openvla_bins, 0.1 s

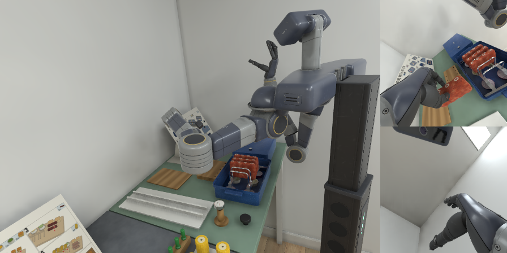R 340 -364 1100, -63 -76 16, 57 -60 -57, 96, tips 15 -12 123, 21 106 124, 4 106 125, -13 107 122, -28 104 102. L 31 104 1052, 18 90 39, -45 43 -78, 6, tips 16 -37 124, 15 -71 125, 6 -45 63, -10 -43 56, -22 -42 51. Base. Camera 694, -13 -94 -33

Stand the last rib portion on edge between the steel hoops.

126 128 128 128 128 128 255 128 128 128 128 128 128 128 128 128 128 128 128 128 128 128 127 129 128 128 128 128 0 128 128 128 128 128 128 128 128 128 128 128 128 128 128 128 123 124 128
